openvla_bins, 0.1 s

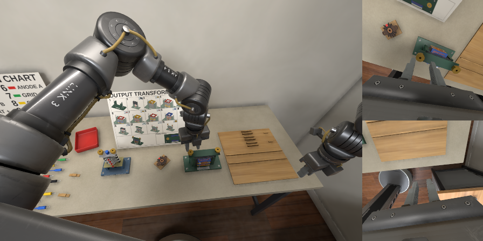R 443 186 565, 0 67 74, 98 -16 15, 22. L 49 114 679, 0 67 74, 97 -18 15, 36. Base. Camera 736, 0 -67 -74

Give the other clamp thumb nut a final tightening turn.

128 128 128 128 128 128 51 132 125 125 128 103 100 84 128 128 128
